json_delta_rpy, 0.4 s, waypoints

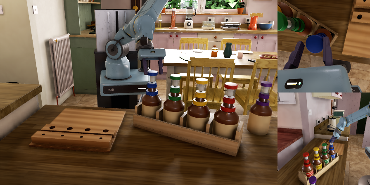R 597 87 229, 56 2 -83, 4 -100 1, 48. Base. Camera 1453 -63 464, -93 13 -35, 13 99 1

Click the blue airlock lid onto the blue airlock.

{"arm": {"position": {"x": -15.2, "y": -4.3, "z": 22.7}, "rotation": {"roll": -0.2, "pitch": 0.1, "yaw": 0.0}, "grip": 0.84}, "base": {"forward": -0.1, "left": 0.0, "turn_left": 0.0}}
